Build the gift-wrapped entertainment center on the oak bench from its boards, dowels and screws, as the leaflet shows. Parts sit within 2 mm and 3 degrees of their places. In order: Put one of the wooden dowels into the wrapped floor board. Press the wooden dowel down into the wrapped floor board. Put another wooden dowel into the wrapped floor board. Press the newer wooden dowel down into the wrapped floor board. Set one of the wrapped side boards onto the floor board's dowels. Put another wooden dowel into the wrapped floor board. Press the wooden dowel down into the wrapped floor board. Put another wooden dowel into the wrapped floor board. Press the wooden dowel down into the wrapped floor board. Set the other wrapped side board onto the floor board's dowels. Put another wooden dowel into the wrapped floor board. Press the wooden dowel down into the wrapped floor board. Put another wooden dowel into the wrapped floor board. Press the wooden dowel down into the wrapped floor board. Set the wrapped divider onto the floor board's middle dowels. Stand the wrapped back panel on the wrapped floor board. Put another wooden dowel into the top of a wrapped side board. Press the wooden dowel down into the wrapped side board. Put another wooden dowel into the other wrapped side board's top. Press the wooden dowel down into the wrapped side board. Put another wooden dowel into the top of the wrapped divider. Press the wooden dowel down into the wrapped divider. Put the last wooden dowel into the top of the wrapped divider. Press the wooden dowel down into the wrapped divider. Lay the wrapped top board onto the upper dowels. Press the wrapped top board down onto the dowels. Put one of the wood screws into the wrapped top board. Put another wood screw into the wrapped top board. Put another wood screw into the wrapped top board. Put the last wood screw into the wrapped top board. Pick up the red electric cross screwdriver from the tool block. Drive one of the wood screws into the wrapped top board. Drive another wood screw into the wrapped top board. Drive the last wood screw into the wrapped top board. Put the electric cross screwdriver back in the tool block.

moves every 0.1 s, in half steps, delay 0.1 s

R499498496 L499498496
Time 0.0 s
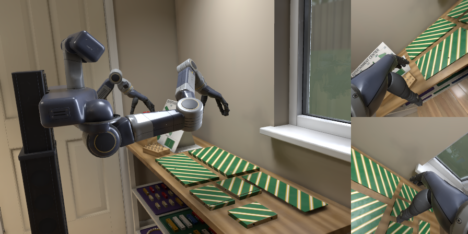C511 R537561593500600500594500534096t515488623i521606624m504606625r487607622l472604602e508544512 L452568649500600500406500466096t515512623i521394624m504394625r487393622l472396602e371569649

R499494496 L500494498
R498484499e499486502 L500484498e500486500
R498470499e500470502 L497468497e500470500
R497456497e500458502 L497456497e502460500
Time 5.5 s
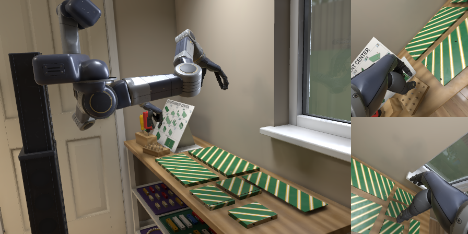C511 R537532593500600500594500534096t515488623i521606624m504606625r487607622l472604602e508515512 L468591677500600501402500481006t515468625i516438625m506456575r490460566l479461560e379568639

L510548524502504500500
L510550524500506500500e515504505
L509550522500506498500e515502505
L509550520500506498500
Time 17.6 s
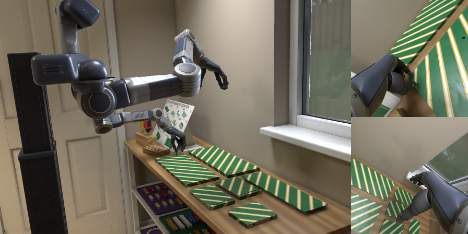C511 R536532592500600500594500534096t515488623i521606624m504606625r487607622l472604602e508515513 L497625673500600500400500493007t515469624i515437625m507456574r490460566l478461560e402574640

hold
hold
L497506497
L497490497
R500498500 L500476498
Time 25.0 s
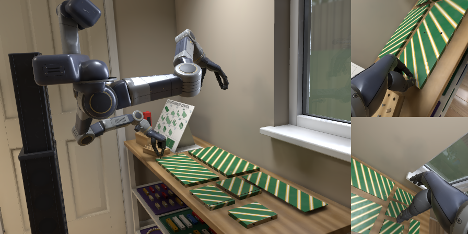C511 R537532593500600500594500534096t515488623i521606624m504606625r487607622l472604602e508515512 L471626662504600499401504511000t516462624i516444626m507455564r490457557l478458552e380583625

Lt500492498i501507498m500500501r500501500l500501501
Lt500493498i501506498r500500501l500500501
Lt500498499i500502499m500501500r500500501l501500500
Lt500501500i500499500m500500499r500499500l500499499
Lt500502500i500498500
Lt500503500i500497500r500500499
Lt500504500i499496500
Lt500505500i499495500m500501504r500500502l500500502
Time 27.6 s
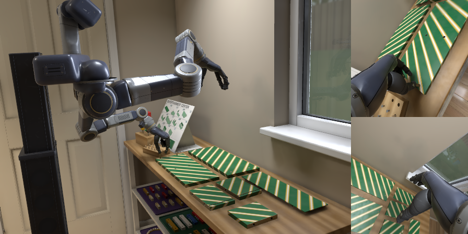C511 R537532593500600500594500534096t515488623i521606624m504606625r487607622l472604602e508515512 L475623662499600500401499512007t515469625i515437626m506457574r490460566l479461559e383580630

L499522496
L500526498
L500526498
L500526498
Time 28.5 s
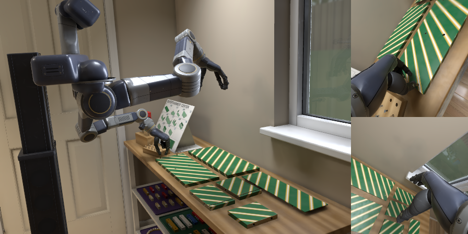C511 R537532592500600500594500534096t515488623i521606624m504606625r487607622l472604602e508515513 L475625662499600501401499511007t515469624i515437626m506457574r490460566l479461559e384580630

hold
Ri499500500m500493500r500499500
Ri497500500m500467494r500480501l501492504
Ri495500500m501445473r501448487l503463506 Lt499501500
Ri495500500m502450457r502438457l507439486
Rm502473461r502459447l506447460
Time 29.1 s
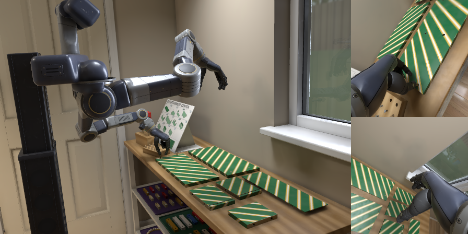C511 R537532592500600500594500534085t515488623i518605624m504571617r488581621l473591608e508515513 L475625662499600501401499511007t515468624i515437626m506457574r490460566l479461559e384580630

Rr502487461l504474456
Rm500498493r501499488l500497474
Rm500499495r500500498l500500492 Lt499501501
Rr500500498l501500498
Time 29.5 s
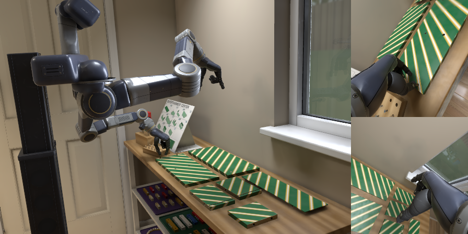C511 R537532592500600500594500534072t515488623i515605624m506544579r490540569l478539565e508515513 L475625662499600501401499511007t515469624i515437626m506457574r490460566l479461559e384580630

Rr500500497l501500496
Rl501500498
Rl500500498 Lt499500501
Rr500500499l500500499
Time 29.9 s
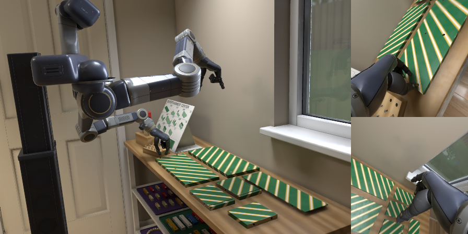C511 R537532592500600500594500534071t515488623i515605624m506543575r490540566l479539560e508515513 L475625662499600501401499511007t515469624i515437626m506457574r490460566l479461559e384580630

hold
Lt499501501
hold
Rt500502501i500494502 Lt499503501i500499499
Rt500510502i500484502 L498512499
Rt500512501i500484501 L498496499t499504501
Rt500513501i500489500 L498480499
R495498495i500491499 L499466496499500496500e494488508
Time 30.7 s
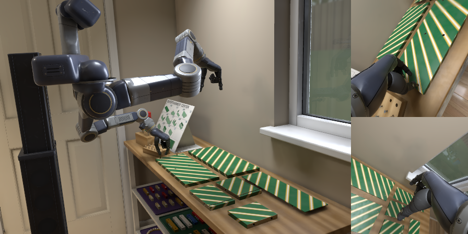C511 R537532593500600500594500534057t515495624i515591626m506543575r490540566l479539560e508515513 L475625662498600500401498512008t514470625i515437625m506457574r490460566l479461559e384580630

R494516477500502502500i500488500 L511472477497500497500t501500499
R500540457499506506500t500503498i500488500 L526488453496502499500t501499499
R504554450498510511500t500507499i500488500 L538498442494504499500
R506558449496510511500t500510500i500488500 L541500441494504499500
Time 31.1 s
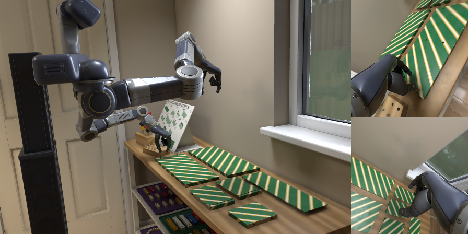C511 R537536589498600499595502532041t515504625i515578625m506543575r490540566l479539560e510519509 L477620657500600498401500512010t515472625i515436625m506457574r490460566l479461559e384579630

R505560452496508511500t500511500i500493500e512534462 L538500442494502499500
R503560454496510511500t500511500i500495500 L535498440493502497500
R503558452496510511500t500510500i500496500 L537496438495502497500e521504501
R505558452496510511500t500511500 L537496438496502499500
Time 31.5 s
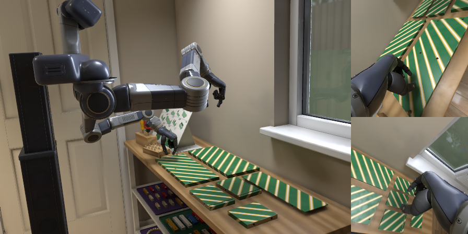C511 R538550578489599498596511525023t515517625i515567626m506543575r490540566l479539560e513527500 L486620644500600493401501514010t515471624i515436625m506457574r490460566l479461559e389582630

R507560453496510511500t500503499i500495499 L537496438496504499500
R508560455496510511500t501519495i503480493m500500498r500501498l500501498 L536496436495504497500
R508558455495510512500t500504500i500501500m500501500r500501500l500500499 L536496436493502497500
R507558453495512512500t501513497i502491497m500500498r500500499l500500499e497530470 L536496436493502497500
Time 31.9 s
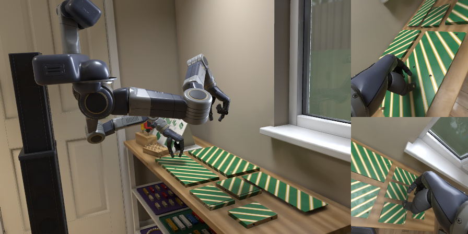C511 R539563568481598496597520517008t516528623i516558624m506543574r490540565l479539559e513536493 L495619631501599489401503517010t515471624i515436625m506457574r490460566l479461559e394583629

R507560453495512514500t499495502i498511503m500500501r500500501l500500501e496528468 L536496436495504497500
R508562455495512514500 L536498436
R508562457495512512500 L536500436496502499500e535500502
R508560457495512512500 L534500436495504497500e535498500
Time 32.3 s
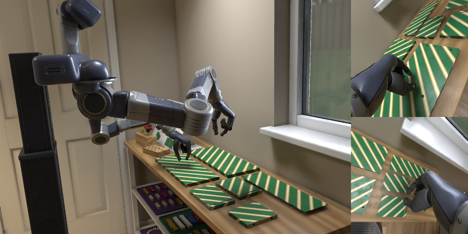C511 R541576559470595495595530507005t515532624i516561625m506543574r490540565l479539559e512543486 L503619617502599485402505519010t515471624i515436625m506457574r490460566l479461559e401584629

R510560455495512514500 L532500437495504497500e534502496
R508560455495512514500 L534502436495502497500e537504493
R508560455495514514500 L534504436495502497500e537502493
R508560455495514514500 L533504439497504497500
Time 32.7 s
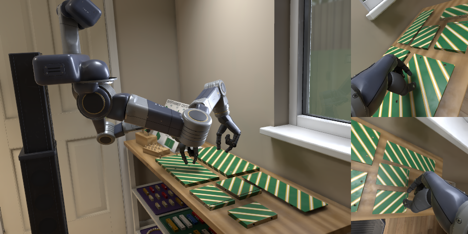C511 R542590549460592494592539497009t515529624i515563625m506543575r490541566l478539560e510549481 L511619603503598482402507521010t515471624i515436625m506457574r490460566l479461559e409584628

R506562455495514514500 L533506439497504497500
R506562455493514514500 L533508439497504497500
R506560455493514514500 L531510439495504497500
R506560457493514514500 L529512442495502497500
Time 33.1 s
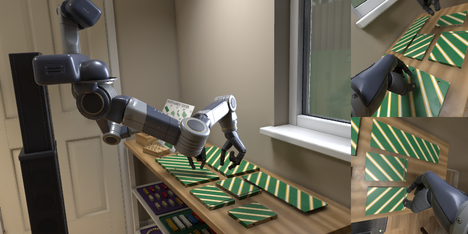C511 R544603539450586495586549485009t515529624i515563625m506543575r490541566l478539560e507555478 L519621589504598479403509524010t515471624i515436625m506457574r490460566l479461559e417585626

R504560456493516514500e493512497 L529514442497502495500
R504560456494516516500e494510499 L529516442497504495500
R503560454494516516500e495512505 L529518442497504497500
R504558456493516514500 L528520446497504497500
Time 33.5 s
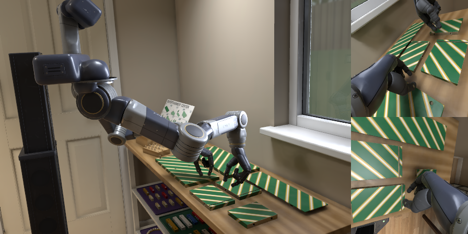C511 R545617530439580498577558473009t515529624i515563625m506543575r490541566l478539560e505559477 L526624576505597476404512526010t515471624i515436625m506457574r490460566l479461559e425585622

R501538471494510510500 L518514465
R497514488 L505504486
hold
hold
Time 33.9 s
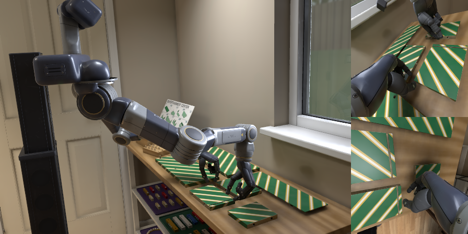C511 R545625523433574500570563465009t515529624i515563625m506543575r490541566l478539560e504561478 L531627568506597475405513528010t515471624i515436625m506457574r490460566l479461559e431584620

hold
hold
L498500500
L496502501
R498496500
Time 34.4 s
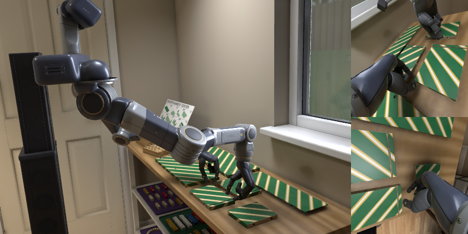C511 R545625523433575499570562465009t515529624i515563625m506543575r490541566l478539560e504561478 L531627568506597475405513528010t515471624i515436625m506457574r490460566l479461559e431584620

hold
hold
hold
R497512505 L500510502
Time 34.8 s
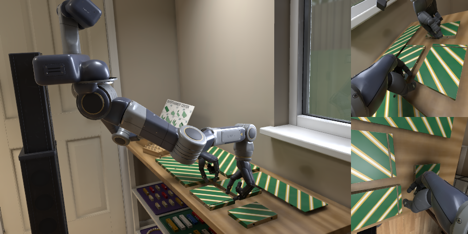C511 R545625524433575499570562465009t515529624i515563625m506543575r490541566l478539560e505561478 L530628568506596475405513528010t515471624i515436625m506457574r490460566l479461559e430584620

R496524509 L503522503e506496501
R496526507 L502524500500498500500e506498499
R497522505 L500520498
R496514501 L500514498
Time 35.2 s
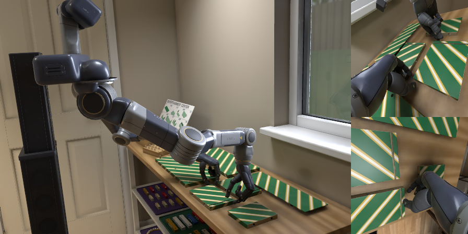C511 R545630525433575499570562465009t515529624i515563625m506543575r490541566l478539560e504562480 L531632568506597475405513527010t515471624i515436625m506457574r490460566l479461559e431584619

R496506501500500500500 L499506496
R496502507 L502506491
R493500514 L505506485t500499500
R495500512 L505506485
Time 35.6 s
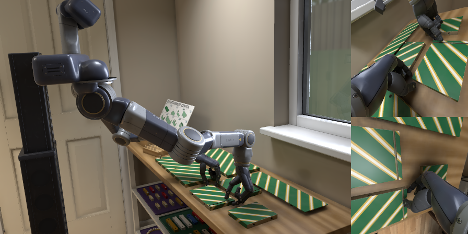C511 R544631526433575499570562465009t515529624i515563625m506543575r490541566l478539560e504562482 L532633567507597475405513527010t514471624i515436625m506457574r490460566l479461559e431584619

R494498508 L502504489t501499500
R493486506i500502501 L496492493t502498500
R492472502 L494478493
R487456497i500498500 L487458491t504497500
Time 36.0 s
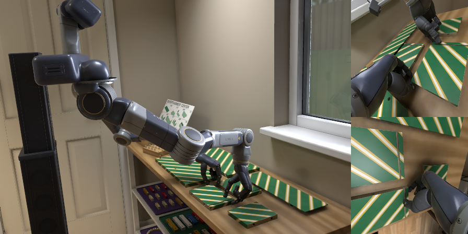C511 R544630528433575499570562465011t515529624i515567626m506544575r490541566l478539560e504562482 L532632566506597475404513527012t513473625i515436625m506457574r490460566l479461559e433584618

R477444491 L478442487t504496500
R466438487i500495499e501490463 L467436483t505495500
R459440483i501494498 L460440481t505495499
R455450482i501493498 L458450477t505495499e485504506
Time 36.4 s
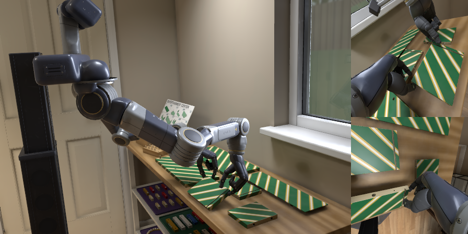C511 R539618525434575499570562465012t515529624i514568626m506543575r490541566l478539560e504561475 L527620563507597475405514527011t513473625i515436625m506457574r490460566l479461559e430585619

R455462484i501493498 L457462475501502498500t505495499e484506502
R458474489506498490500i501493498 L464472478505502488500e471516490
R464482494511498477500i501492498 L468480479509500477500t505494499e458526479
R465486492514500472500 L470484478512500472500t506494499e447530469
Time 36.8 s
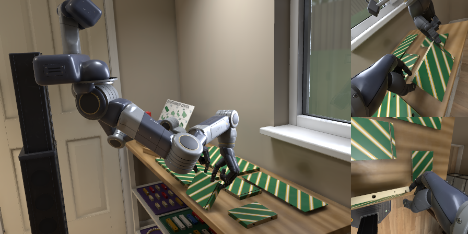C511 R531611522439579501574558466011t515529624i515568626m506544575r490541566l478539560e501563466 L520613560513597478406519528012t513473625i515436625m506457574r490460566l479461559e425587619

R465490492514500472500i501490498 L468486479512500471500t507493498e439532461
R465494492514498472500 L469488481512500471500t507492498
R465496492516498472500i502489498 L469490483513500470500
R465496492516498472500i502489498 L471490482513500470500t508492499e431516461
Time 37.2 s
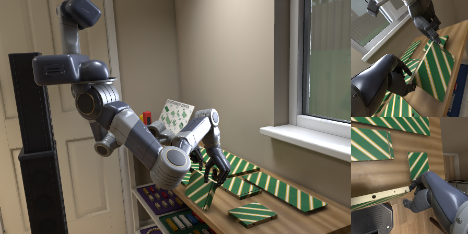C511 R525610519458590509586543471011t515529624i515567626m506543575r490541566l478539560e491569455 L514611557533593488412535530011t513473624i515436625m506457574r490460566l479461559e411594611

R463498492514498472500i502489498 L471490480511500469500t508492499e445500495
R464500494514498472500i502488497 L469494481511500469500t508491499
R466500496514498474500 L469496481512502472500
R476492502510498483500i502488497 L479490482506502482500t508491498
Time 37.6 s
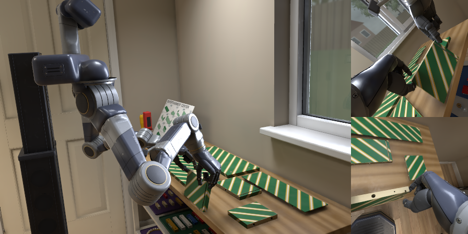C511 R520610516478596518593526475010t515529624i515566626m506543574r490541566l478539560e478576446 L509609555554584497421551534010t514472625i515436625m506457574r490460566l479461559e398595608

R489484507 L490482486
R500482510502494501500i502488497 L500480490498498499500t509490498
R507484513502490501500 L503482493498494500500t509488497
R518490516502484501500 L504486491498486500500
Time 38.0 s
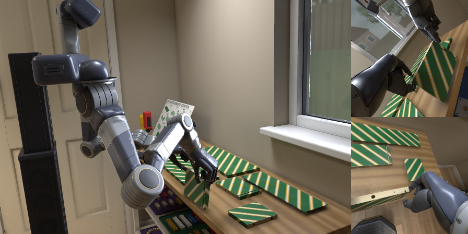C511 R519607516482596520595523477010t515529624i515566626m506543574r490541566l478539560e473577443 L508606554558582500423554535012t514474625i515436625m506457574r490460566l479461559e395595609

R529496518502476500500i502488497e529480499 L506492490498480499500t510487497e509514459
R539498524502470500500i502487497e535474500 L511494487498474499500e516514453
R546500528502466500500 L516496488498468499500t510487497e516516439
R549500532502462501500 L518496488498466499500e514514421
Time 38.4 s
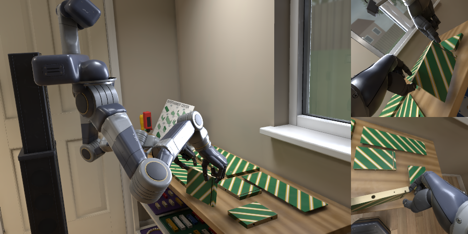C511 R528606519479596517597522493010t515529624i515566626m506543574r490541566l478539560e479573443 L510606554556582510418554521012t514473625i515436625m506457574r490460566l479461559e397597601

R547498534502462501500 L517494486498464499500t510486497
R545498534502462500500i502486496 L517496484498464499500
R541500533502464500500 L517496484499466496500t510485496
R535498533502468501500 L517496486499472496500
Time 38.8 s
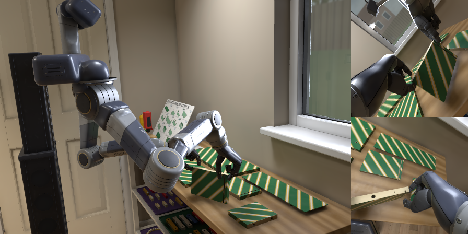C511 R540606524475596510596523519010t515529624i515566626m506543574r490541566l478539560e487567446 L513606553552582524416554499011t514473625i515436625m506457574r490460566l479461559e399599583

R526498531504472501500i502485496 L516496488500476498500t510485496
R514506525504478499500 L512502491498482499500
R502512518502486500500i503485495 L508508490498490499500
R493516514 L504512493499496496500t511485496
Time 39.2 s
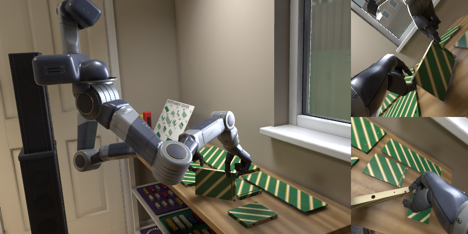C511 R548607528474596507591522535010t515529624i515565626m506543574r490541566l478539560e493564450 L516607552547582533417554485010t514472624i515436625m506457574r490460566l479461559e400597567

R488518511e500502502 L503512495499498496500
R486514511 L501508496t511484496
R485508508 L501502494
R482504502 L499500486
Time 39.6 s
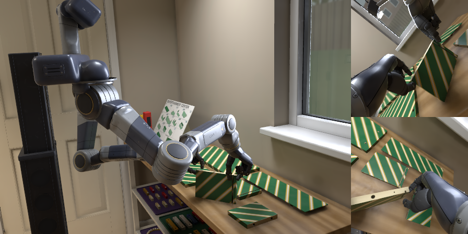C511 R548610528474596507591522535010t515529624i515565625m506543575r490541566l478539560e493564450 L516609552547582534417554484009t514470624i515436625m506457574r490460566l479461559e400597566

R479502497 L495498481
R480500501 L496498482
R483500506 Lt512487496
Lt512488496
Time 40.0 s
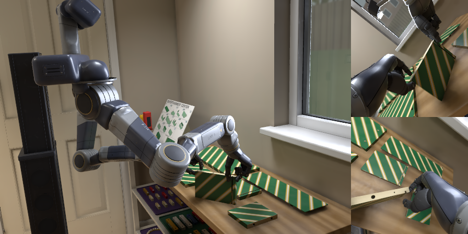C511 R547610526474596507591522535010t515529624i515565625m506543575r490541566l478539560e491565449 L515609550547581534417554484008t514469624i515436625m506457574r490460566l479461559e400597566

hold
hold
R483500506 L500498492
R482500502 L497498488t513489497
R484502502i502485496 L497498488
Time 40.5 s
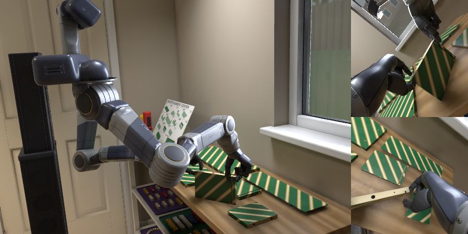C511 R547610525474596507591522535010t515529624i515565625m506543575r490541566l478539560e491565448 L515609550547582534417554484008t514469624i515436625m506457574r490460566l479461559e400597566

R486502501 L500500490
R488502503 L500500492
L501500496t512490497
R491502506 L501500498t512490498
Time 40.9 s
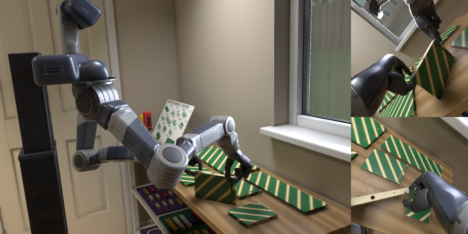C511 R547610524474596507591522535009t515529624i515563625m506543574r490541566l478539560e490565447 L514609549547582534417554484008t516469624i515436625m506457574r490460566l479461559e400597566

R493502506i502487497 L501500498
R493502506 L500500498t511491498
R493502506 Lt510492498
R493502506i502490497 L500500498t509493498
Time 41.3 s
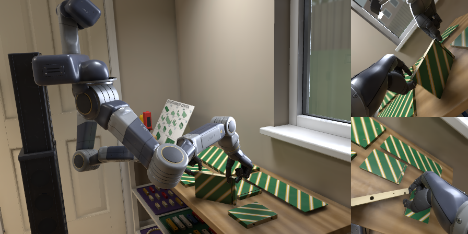C511 R547611524474596507591522536008t515529624i515561625m506543574r490541566l478539560e490565448 L514610549547582534417554484007t518468624i515436625m506457574r490460566l479461559e400597566

R493502504i502492497 L500502498t508493498
R493502504 L498502500t507494498
R495502503500498502500i501494498 L496500501t507495499
R497500503i501495498 L494498501t506496499
